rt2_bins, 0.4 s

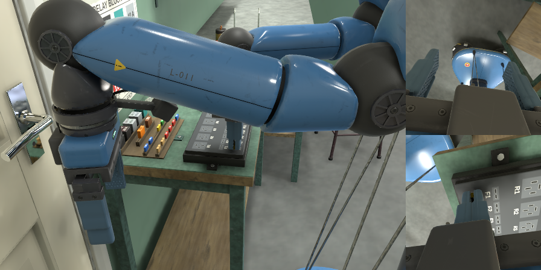R 346 -156 868, 0 -1 -100, 97 -26 1, 4. L 557 172 988, 0 0 -100, 0 -100 0, 94. Base. Camera 438 538 1303, -2 -86 -51, -100 5 -4

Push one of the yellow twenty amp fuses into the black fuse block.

0 128 128 131 128 128 128 255 128 128 128 128 128 128 0 128 128 128
